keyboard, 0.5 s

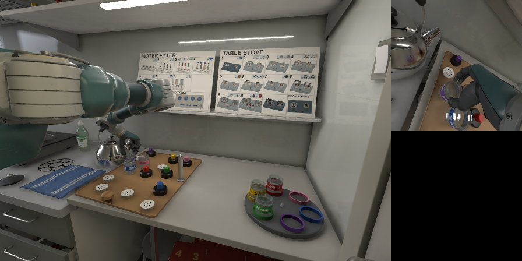R -331 371 901, 0 100 0, 55 0 84, 42, tips 15 17 124, 24 75 126, 6 75 125, -10 40 63, -21 39 57. Base. Camera 1303, 0 27 96, 100 0 0

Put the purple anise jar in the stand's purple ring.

> d26 r88 s27 e10 x15 ring 0 1 -5 little -1 1 -3
